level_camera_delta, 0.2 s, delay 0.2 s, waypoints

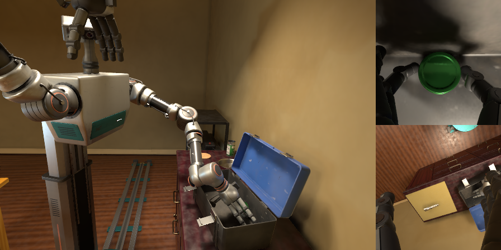R -219 -17 542, 0 100 0, 23 0 97, 126, tips 0 -75 145, 23 74 147, 0 74 147, -23 74 147. L 263 599 818, 66 75 6, -8 -1 100, 58, tips 0 40 144, 23 -79 145, 0 -35 147, -23 -89 140. Base. Camera 641, 1 27 96, 100 -4 0

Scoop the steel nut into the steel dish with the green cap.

R500500500 L502502500499502503486t500476494i500500500m500535488r500500500 B500500500
